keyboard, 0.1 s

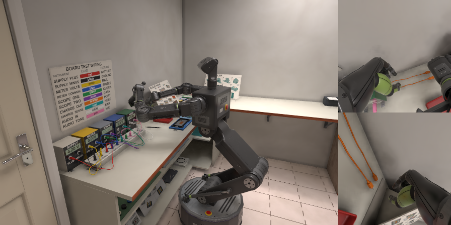R -180 579 1870, 24 71 66, -90 -8 42, 11, tips 15 29 124, 15 65 125, 7 44 75, -10 40 66, -21 39 60. L -274 505 1686, 23 89 39, 91 -6 -41, 12, tips 15 -28 124, 15 -66 125, 6 -44 74, -10 -40 66, -21 -39 60. Base. Camera 665, -1 32 95, 100 2 0

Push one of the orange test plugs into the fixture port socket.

R> a3 f10 s6 e1 L> x1
